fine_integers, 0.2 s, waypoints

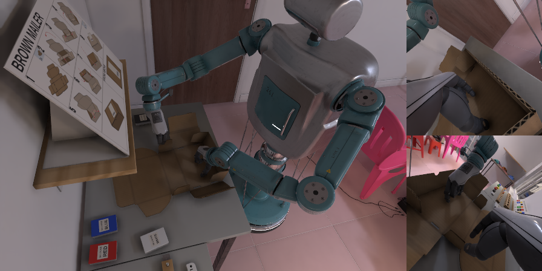R 562 -142 86, 0 -10 -100, 12 99 -10, 6, tips 15 31 124, 16 62 125, 6 44 74. L 455 1 17, 26 -3 -97, 12 99 0, 38, tips 13 -10 124, 14 -81 125, 6 -43 73. Base. Camera 776 473 822, -38 -56 -73, -87 48 9
56223,-14233,8646,1889,31308,-1530,634,1520,3136,12382,1572,6175,12493,612,4366,7400,45478,134,1692,1775,28742,-275,3752,1261,-981,12435,1448,-8121,12474,638,-4345,7262,0,0,0

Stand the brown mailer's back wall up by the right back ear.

56289,-14315,6055,1884,31334,-1536,710,1480,3079,12375,1494,6283,12555,588,4359,7424,45432,446,418,1806,28874,-266,4201,1527,-853,12411,1505,-8601,12505,640,-4347,7211,-2,-10,-4
